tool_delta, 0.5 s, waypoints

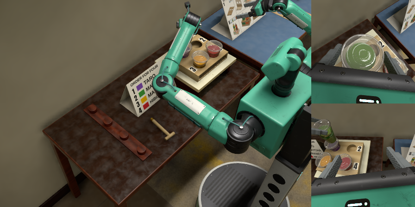R 477 1110 1592, -74 53 41, 48 0 88, 110. L 179 1170 1532, 0 71 71, 100 0 -1, 100. Base. Camera 1526, 0 77 64, 100 0 0

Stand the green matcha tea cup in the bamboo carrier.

R499501500 L515560571500500500492 B500500500
